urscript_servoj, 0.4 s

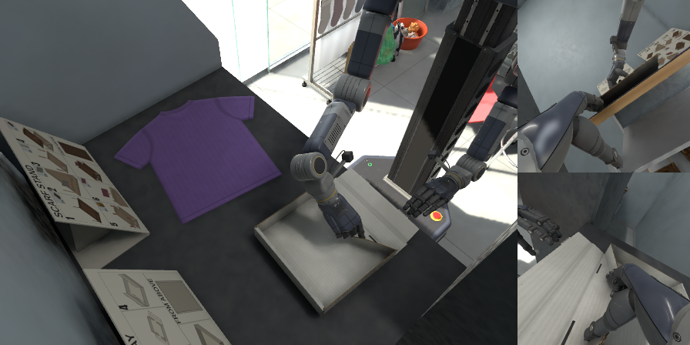R joints -24 46 2 43 37 -83 -64, 496 103 773, -20 2 -98, 6 100 1, 72, tips 16 -13 123, 15 106 124, 6 43 74, -10 40 66, -21 39 60. L joints 13 -44 0 83 -21 55 13, 297 180 730, 82 -4 -57, -57 3 -82, 96, tips 15 12 123, 21 -106 124, 4 -106 125, -12 -107 122, -28 -104 103. Torso joints 559. Base. Camera 970 356 1738, -34 -47 -82, -77 64 -4
servoj([-0.4148, 0.8107, 0.0431, 0.7440, 0.6398, -1.4422, -1.1111]) # right
rq_move(64) # right
set_thumb([0.016, -0.013, 0.123]) # right
set_index([0.015, 0.106, 0.124]) # right
set_middle([0.006, 0.043, 0.074]) # right
set_ring([-0.010, 0.040, 0.066]) # right
set_little([-0.021, 0.039, 0.060]) # right
servoj([0.2349, -0.7637, 0.0048, 1.4456, -0.3593, 0.9607, 0.2219]) # left
rq_move(0) # left
set_thumb([0.015, 0.012, 0.123]) # left
set_index([0.021, -0.106, 0.124]) # left
set_middle([0.004, -0.106, 0.125]) # left
set_ring([-0.012, -0.107, 0.122]) # left
set_little([-0.028, -0.104, 0.103]) # left
set_torso([0.559])
set_base([0.000, 0.000, 0.0000])

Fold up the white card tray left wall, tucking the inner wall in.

servoj([-0.4145, 0.8143, 0.0438, 0.7099, 0.6409, -1.4201, -1.1285]) # right
rq_move(66) # right
set_thumb([0.015, -0.012, 0.123]) # right
set_index([0.015, 0.105, 0.124]) # right
set_middle([0.006, 0.044, 0.075]) # right
set_little([-0.021, 0.039, 0.059]) # right
servoj([0.2342, -0.7618, 0.0051, 1.4461, -0.3596, 0.9575, 0.2233]) # left
set_middle([0.004, -0.107, 0.125]) # left
set_ring([-0.012, -0.107, 0.121]) # left
set_little([-0.028, -0.104, 0.102]) # left
